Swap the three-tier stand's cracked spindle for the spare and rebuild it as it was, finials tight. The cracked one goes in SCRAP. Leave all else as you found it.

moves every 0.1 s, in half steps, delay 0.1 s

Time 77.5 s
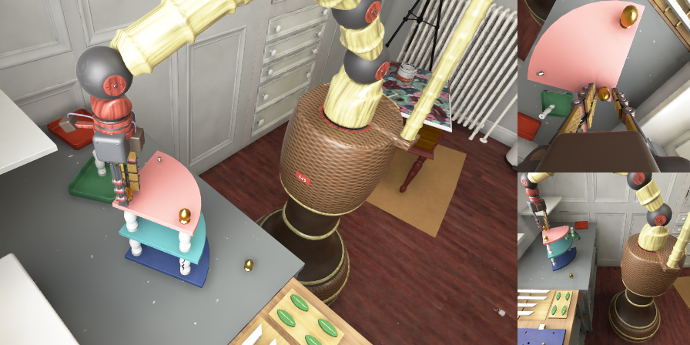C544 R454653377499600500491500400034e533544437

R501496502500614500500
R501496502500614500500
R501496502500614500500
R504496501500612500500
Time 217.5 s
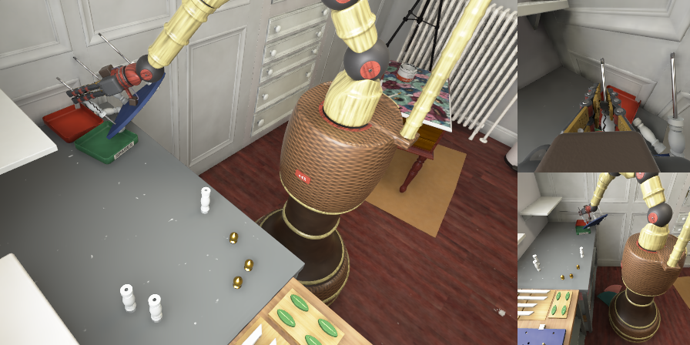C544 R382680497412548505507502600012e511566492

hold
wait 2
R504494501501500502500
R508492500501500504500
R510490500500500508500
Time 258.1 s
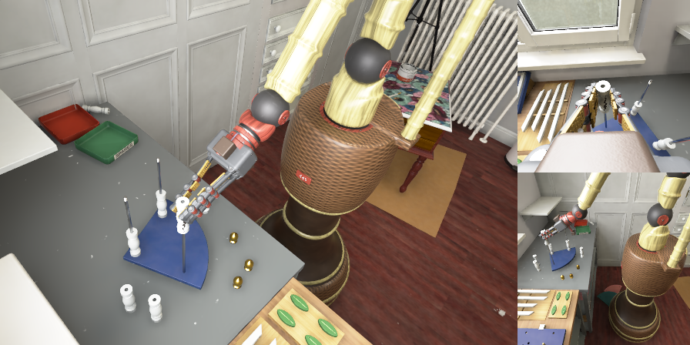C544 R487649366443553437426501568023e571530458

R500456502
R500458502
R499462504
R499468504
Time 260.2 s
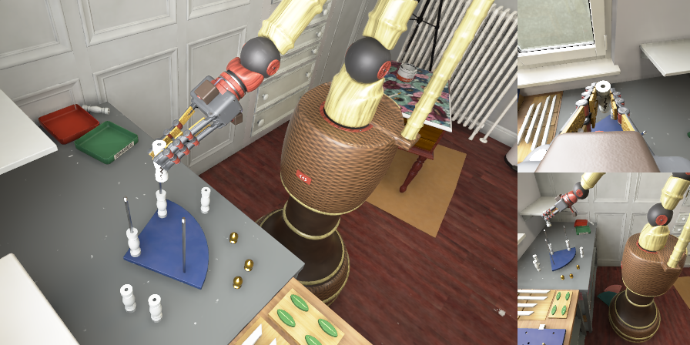C544 R472627383436554445436502577022e578521471

R422498592500522500500
R422498592500522500500
R424496593500520502500
R424496593501520502500
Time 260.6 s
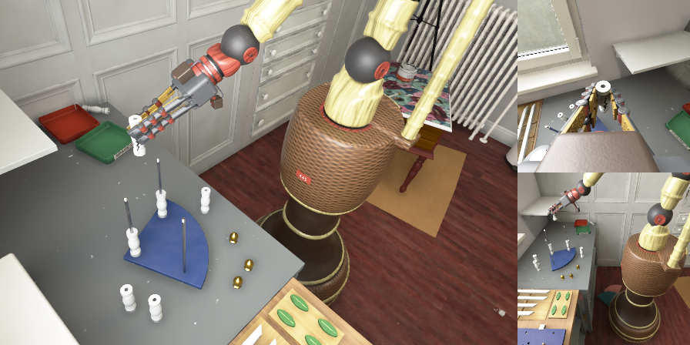C544 R456627401429554455448502585022e575521473

R424496593502520500500
R424494593500522500500
R424494593500520500500
R424498593500520500500
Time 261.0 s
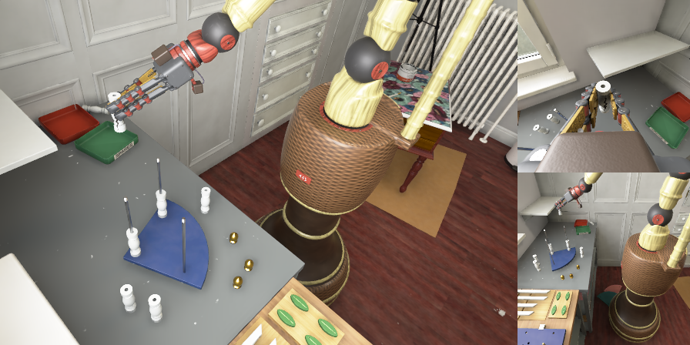C544 R441627419424554465459502591022e569522475

R425498591501520502500
R427502591501520502500
R427508591500518500500
R427516590500516500500
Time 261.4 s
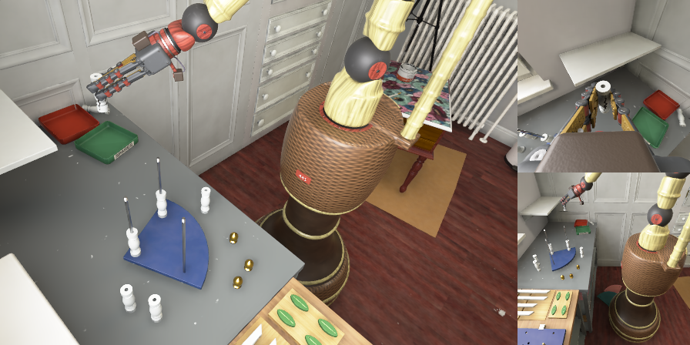C544 R426628437420554475471501596022e562524477

R430528588500516500500
R432538585500516502500
R435548581500514502500
R439556576501514502500
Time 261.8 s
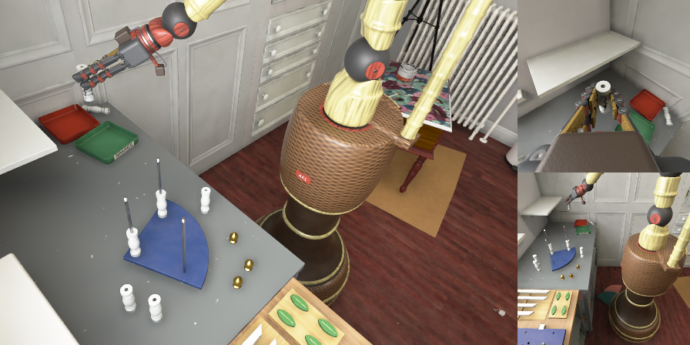C544 R413633452418554482480502598022e550529480

R443564573502514500500
R446568569500512500500
R447570567500510502500
R445570567500510502500
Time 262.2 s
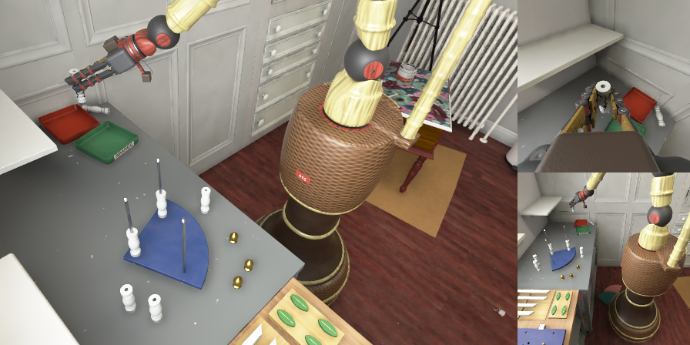C544 R399648468417555490489502599022e537538482

R445570567502512500500
R445570567500510500500
R447570567500510502500
R447570567500510502500
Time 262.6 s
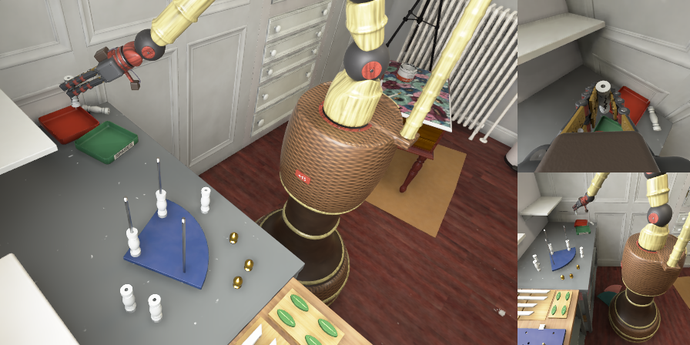C544 R389661480416555495495502600022e524551486

R447568567501510502500
R447568566502510500500
R450566562500508500500
R454558555500508502500
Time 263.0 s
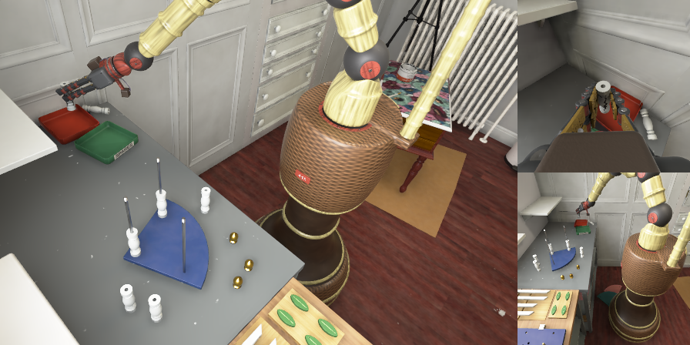C544 R376678495416555501503501600022e513565491

R467552544
R478542530501504502500
R490530514
R497520503
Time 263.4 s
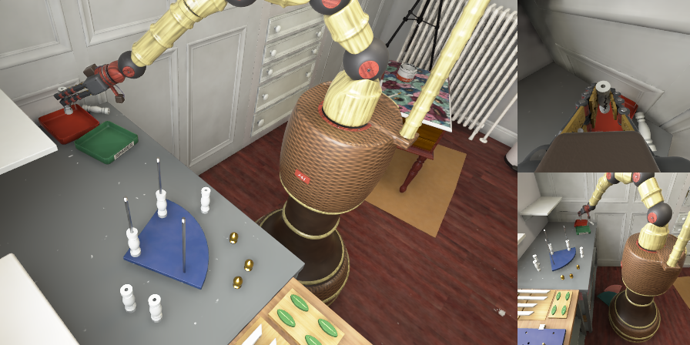C544 R369688503416554504506501600022e506577495

hold
hold
hold
hold
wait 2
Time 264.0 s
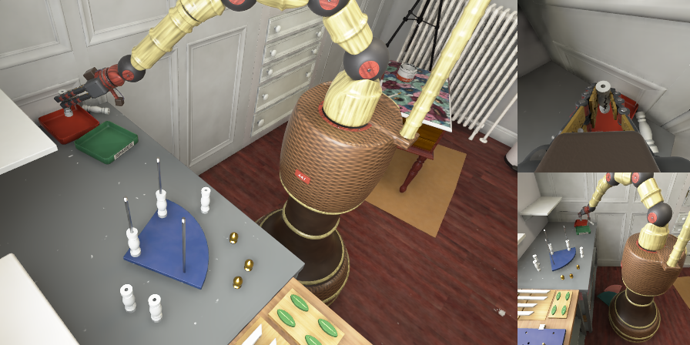C544 R369691503416554504506501600022e505580495

hold
R505494497
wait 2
R504496501
hold
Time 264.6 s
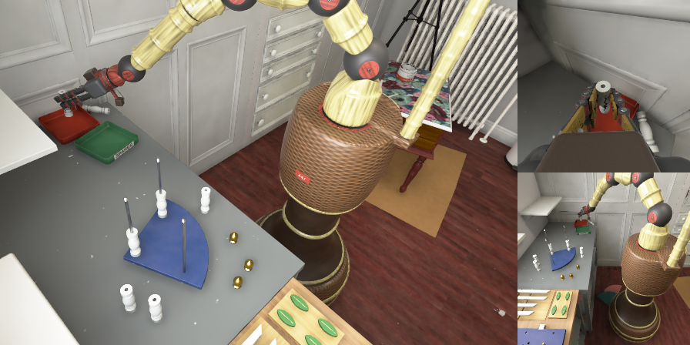C544 R369690503416554504506501600022e505580495

R504496501
R504500501
R502508499
R502522499
R500536498
R500542498500500500500
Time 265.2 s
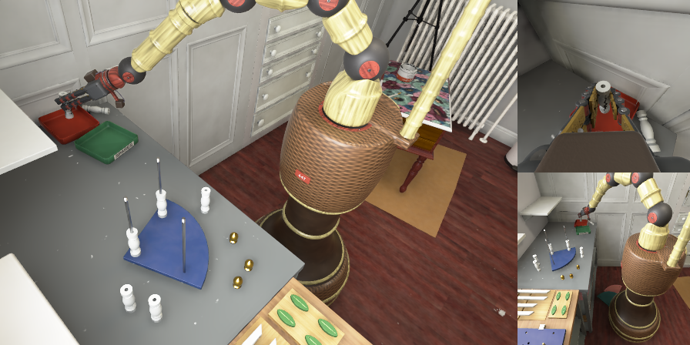C544 R369693503416554504506501600022e504582495

R500540498
R500530498
R502520500
R502508500
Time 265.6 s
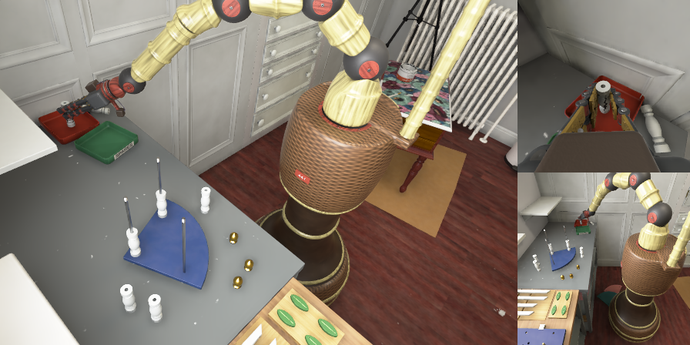C544 R369702502416554504506501600022e502589495

hold
hold
R504498499500500498523
hold
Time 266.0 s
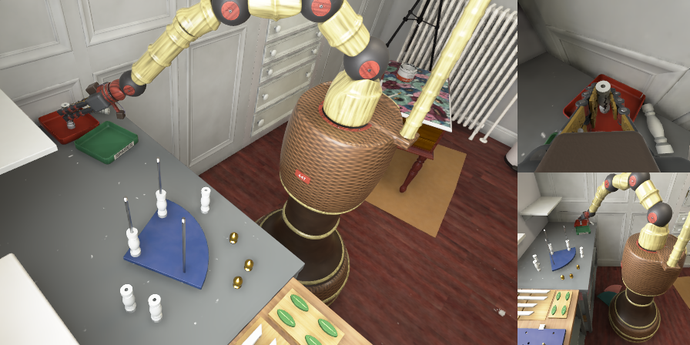C544 R369703502416554504506501600022e501590495

hold
hold
hold
hold
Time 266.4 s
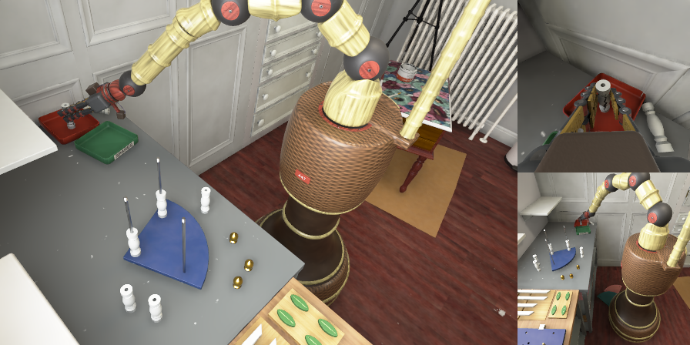C544 R369704502416555505506501600029e501590495

hold
hold
hold
hold
R512490501
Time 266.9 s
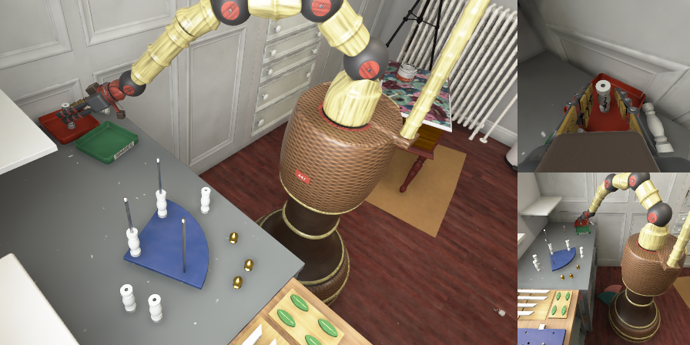C544 R369704502416555505506501600046e501590495

R523482499
R541470500
R556462499498500500500
R560460500492504498500
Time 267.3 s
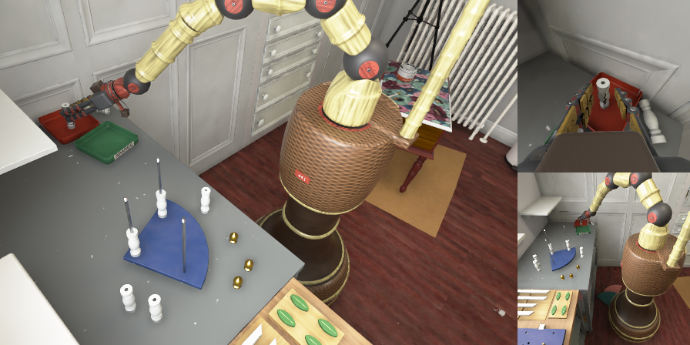C544 R374700502416554504506501600046e503586495

R552462504484512496500
R535470510467524492500
R520478519451538488500
R510480527436552485500
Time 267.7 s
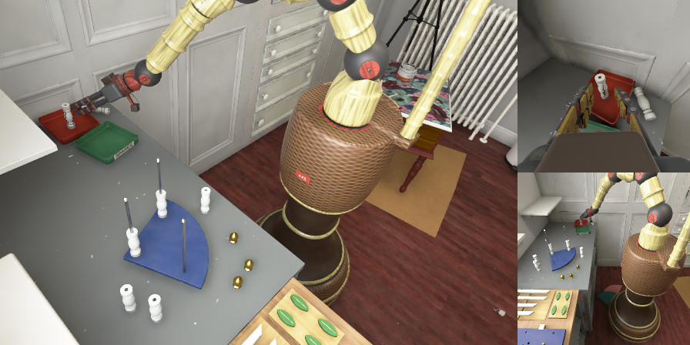C544 R383694503419558505517516597046e509575495

R510480529428562483500
R510478529430564483500
R510484525436562483500
R509488523444558485500
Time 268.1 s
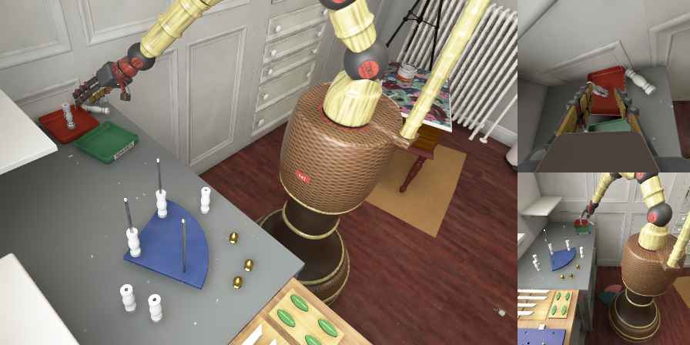C544 R384691509428570507556551565046e510569497

R509490523452554486500
R509492523455552489500
R508494525458556488500
R510498525452568484500
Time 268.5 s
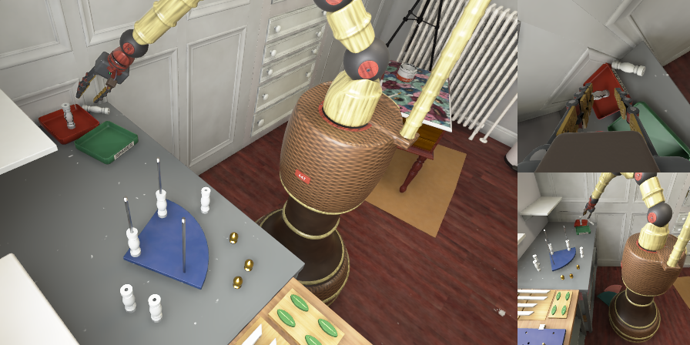C544 R385690513438578507578560519046e508566499

R511500529445580483500
R511506531443590482500
R511512531445594483500
R509520531451596482500
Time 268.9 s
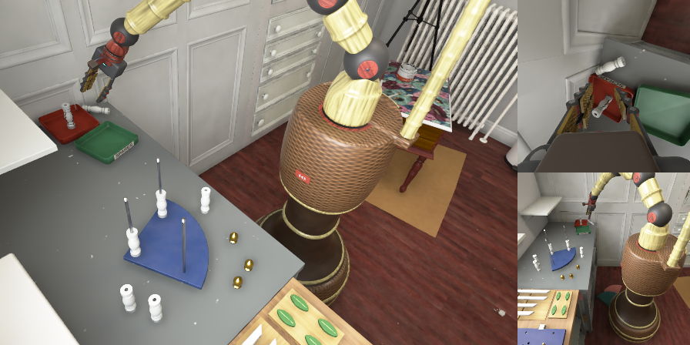C544 R387692519452588507576545454046e505567502

R510524529455594483500
R510526527463590483500
R510524525469580484500
R507522520476566488500
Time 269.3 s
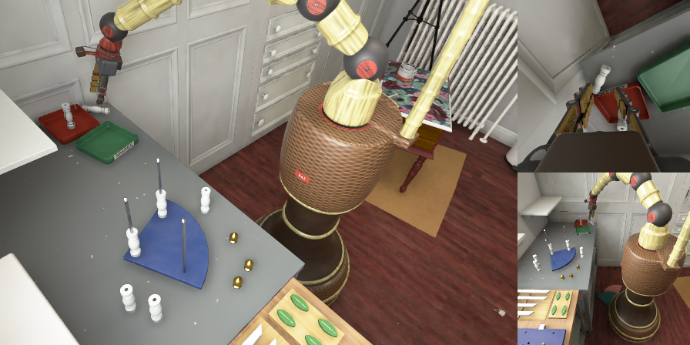C544 R388697525468595506534517408046e501575506

R505520515483548492500
R502518509493528494500
R500514502499512498500
R500506498
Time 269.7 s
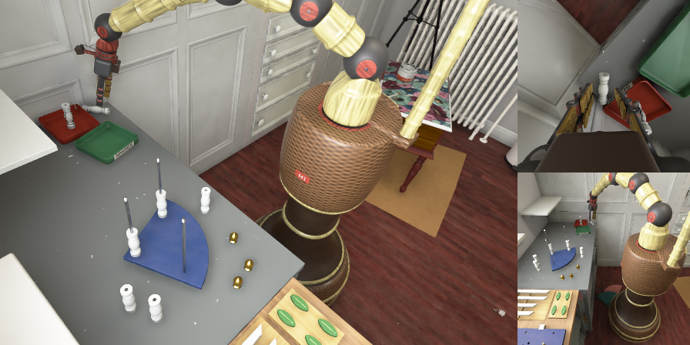C544 R388702528475597505506506400046e497582508

hold
hold
hold
hold
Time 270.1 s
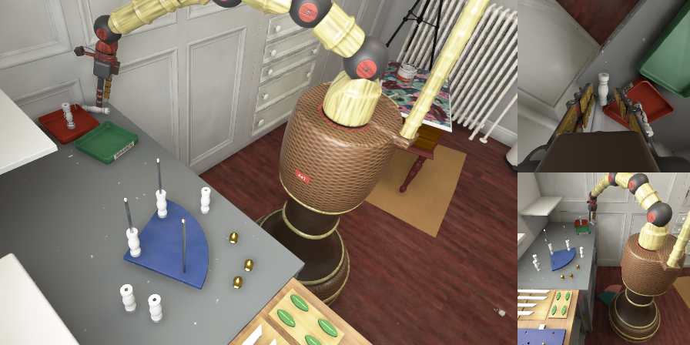C544 R388703527475597505505507400046e497584508

R502498500
R500502502
R497510503
R495524505
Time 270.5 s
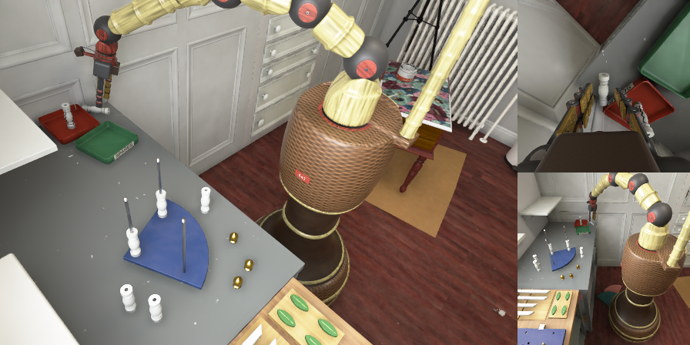C544 R388704528475597505506507400046e497584508

R493536504
R491536502
R494528501500500502500
R496518501
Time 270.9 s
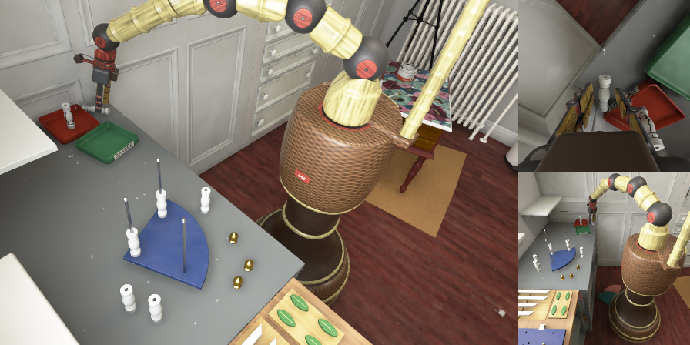C544 R386711528476597505506507400046e495592508

R500510500
R502502500
hold
hold
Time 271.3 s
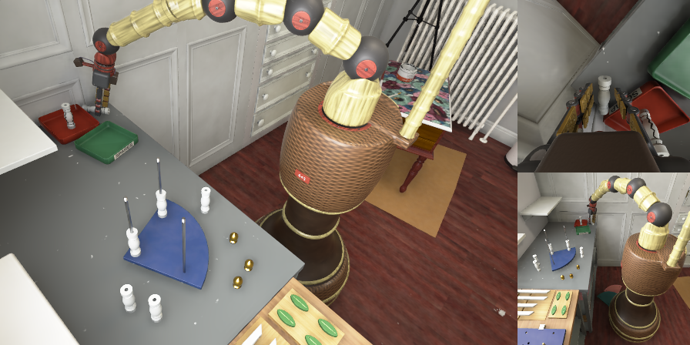C544 R385714528475597505506506400046e494595509

hold
R502496500500500500460
R502496500500500500460
R504496499500500500460
R504494499
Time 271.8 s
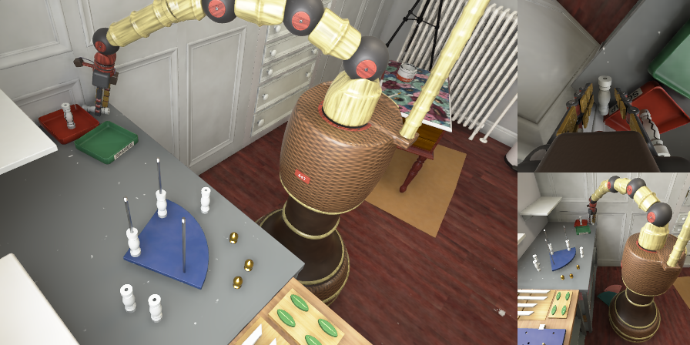C544 R385714528475597505506506400044e494595509

R504494499500500500460
hold
hold
R502496500
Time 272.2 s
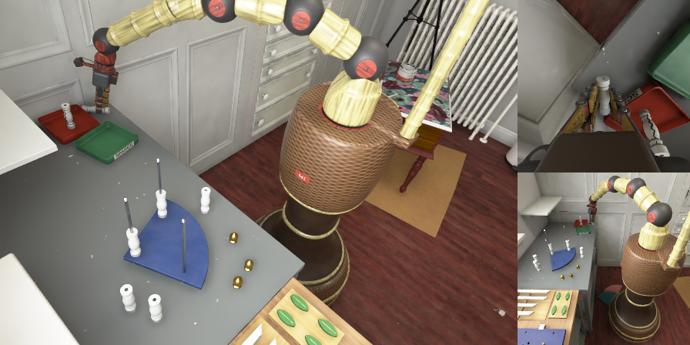C544 R385714528475597505505506400023e494595509

hold
hold
hold
hold
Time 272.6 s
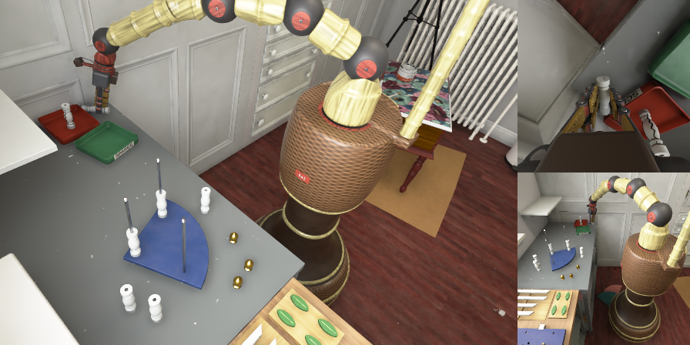C544 R385714528475597505506506400023e494595509

R504488499
R506480499
R511462496
R520452494
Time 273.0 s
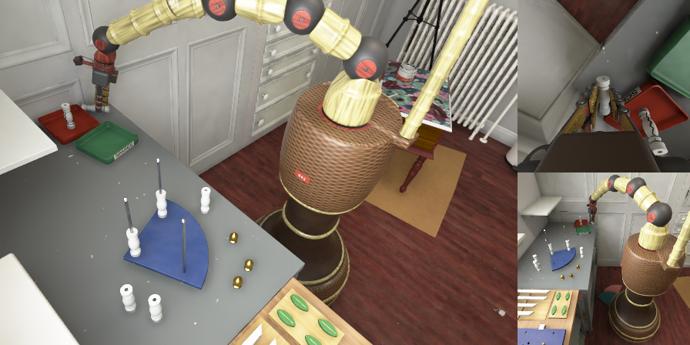C544 R385712528475597505505506400023e494594509

R527440492
R531440491
R529446490
R525458492
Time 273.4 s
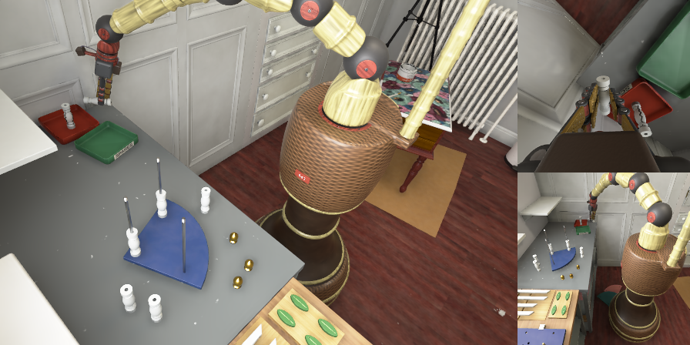C544 R390701527475597505505507400023e498582508

R516470494498498500500
R511482496
R506488499
R504492499
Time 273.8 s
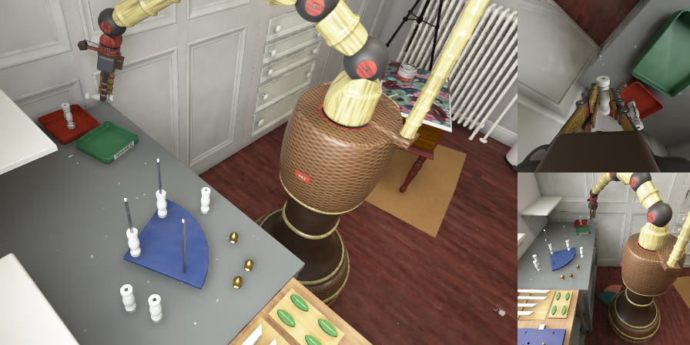C544 R393697526475597504506506400023e500575507

hold
hold
hold
R508490494502496500500
R514484485503490503500
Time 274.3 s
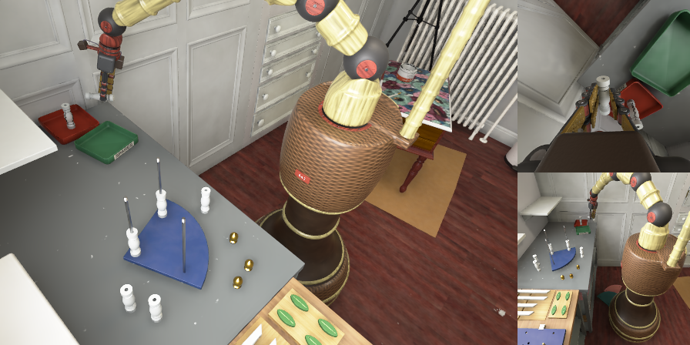C544 R393696525475597504506506400023e500575507

R522472468507480506500
R532462452508470508500
R544448435512458511500
R552440422515450514500
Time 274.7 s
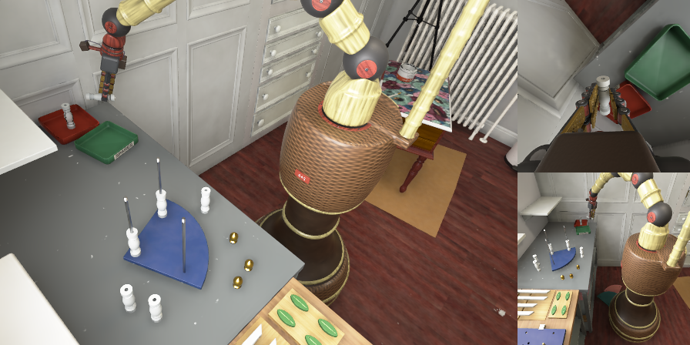C544 R396692520471596504519510402023e504567504

R556434413519444515500
R557434409519442515500
R557434409521442515500
R556434411521442515500
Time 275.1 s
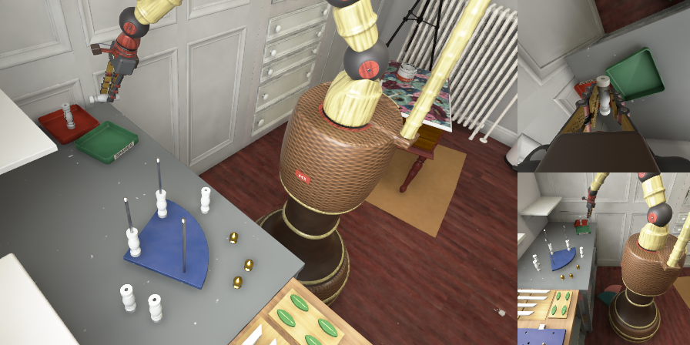C544 R406680503459591503551526418023e517550495

R559434409523442516500
R559432409523444516500
R559432409523444516500
R557432409524444518500
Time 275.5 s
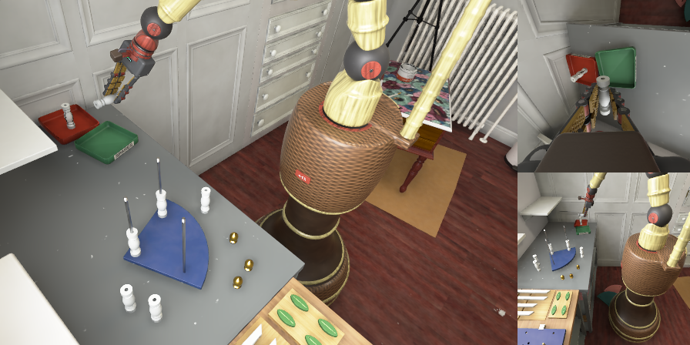C544 R418667485448586499574544449023e532536487

R557434409526444519500
R557434409526444521500
R555432406528444521500
R558432405528444521500
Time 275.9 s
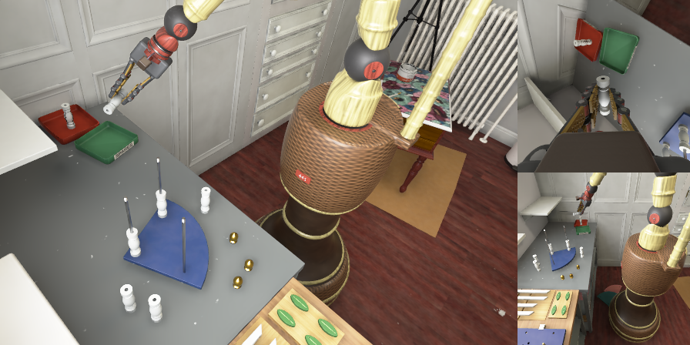C544 R429654467439579492579560489023e547527482

R558432403527446523500
R559434401527446525500
R559438399528446527500
R560444397530446528500
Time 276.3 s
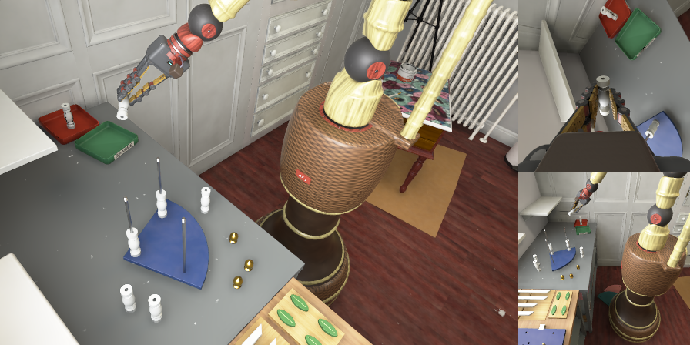C544 R440641448431570482565570529023e562521479

R564454396532446530500
R564462394531444532500
R564474394530444536500
R565482392530444536500
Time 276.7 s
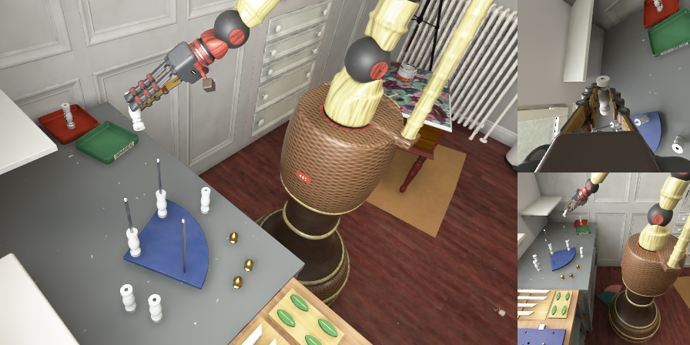C544 R452632428426560470532570564023e574519478

R565490392530444538500
R562492394529442542500
R562496398529438544500
R561498399526436545500
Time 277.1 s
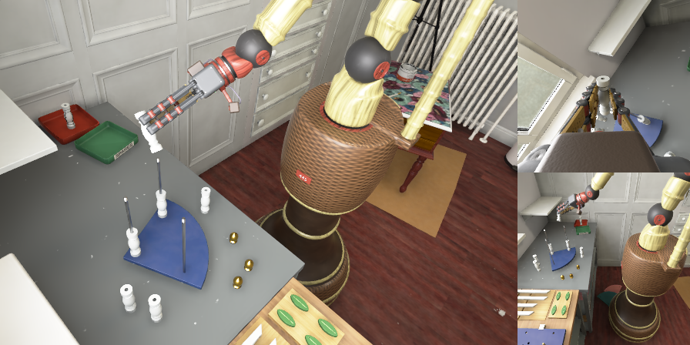C544 R465630407426549454486556582023e578520476

R561498399522436546500
R561498401518436545500
R557496409514438544500
R550498419511444542500
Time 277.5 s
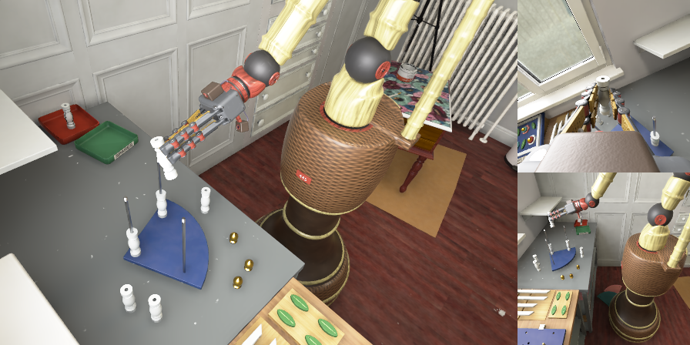C544 R477630387437536431438531572023e575523472

R543500434508454537500
R533500446505464530500
R523502462503474521500
R514504475501484515500
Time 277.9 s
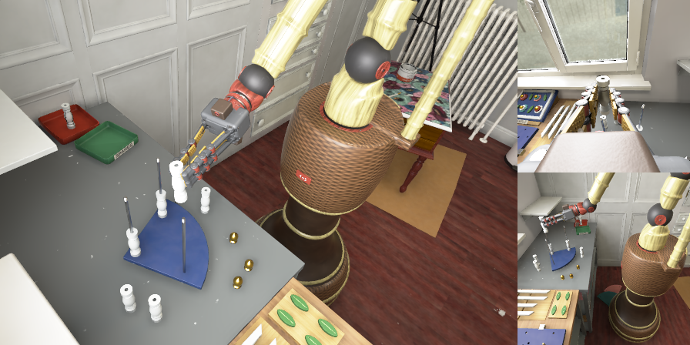C544 R487630372455527415413507549023e570527468

R507518489501492506500
R502526499
R500528502
R499520504
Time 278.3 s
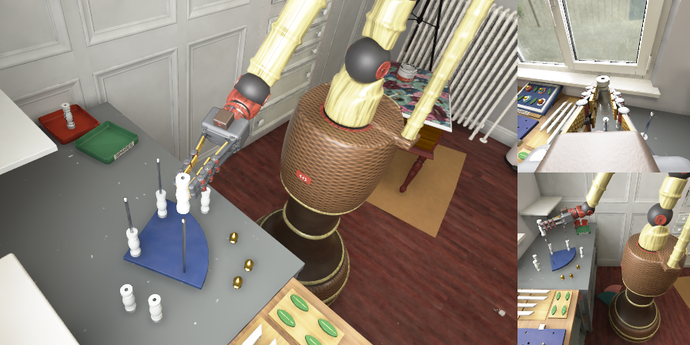C544 R489633369460525412409501542023e566530465

R500508502
Re461484472
Re463482473
R501498502
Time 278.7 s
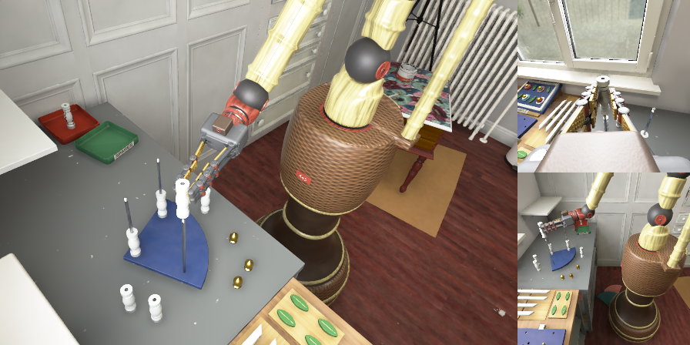C544 R488636369460525412409501542023e564531464

Re472490479
hold
Re476492482
hold
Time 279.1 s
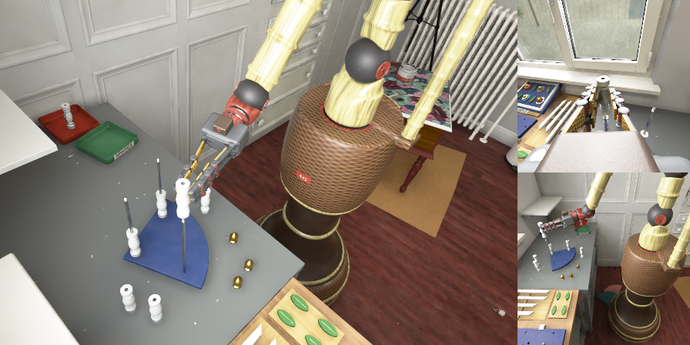C544 R489636369459525412409501542023e562530462

hold
hold
hold
hold
R499498504
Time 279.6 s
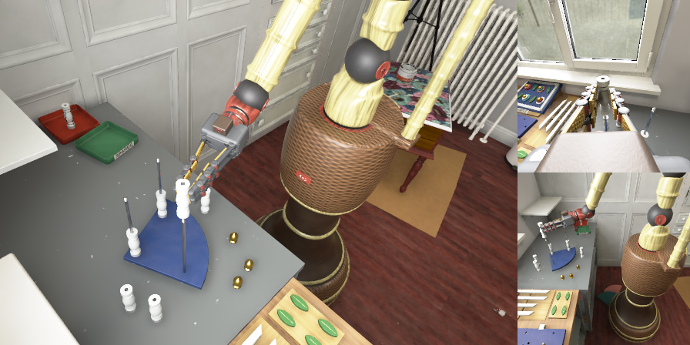C544 R489637369460525412409501542023e561529462

hold
hold
hold
R501502502498500500500
R503508503
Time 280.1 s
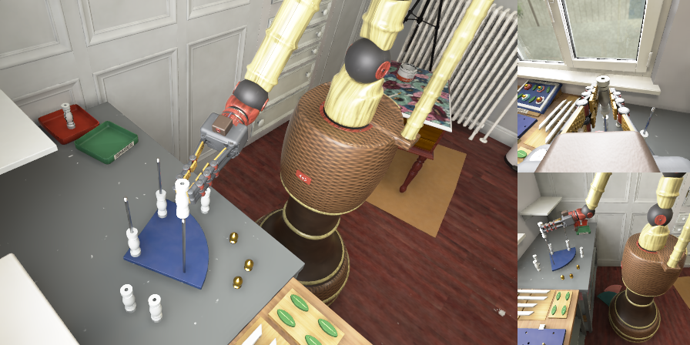C544 R488637369460525412409501542023e561529462

R503514503
R501512502
R501510502
R501508502
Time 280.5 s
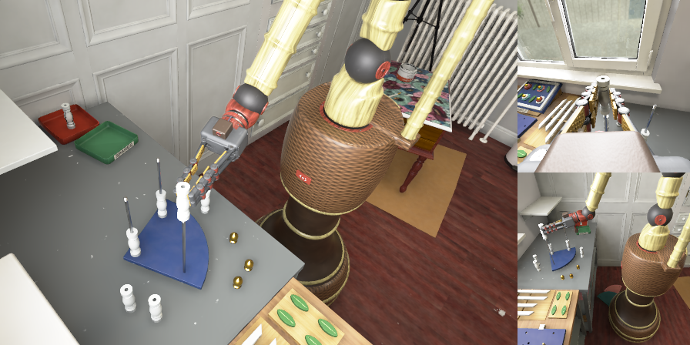C544 R489639369460525412409502542023e559531460

R501508502
R501506502
hold
hold
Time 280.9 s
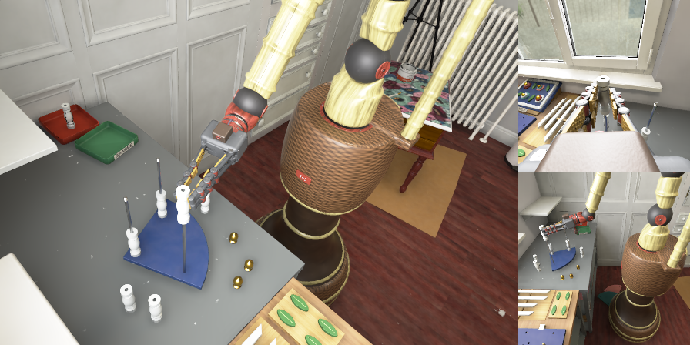C544 R489642369460525412409502542023e558532460

hold
R501508502
R501520502
R500540502
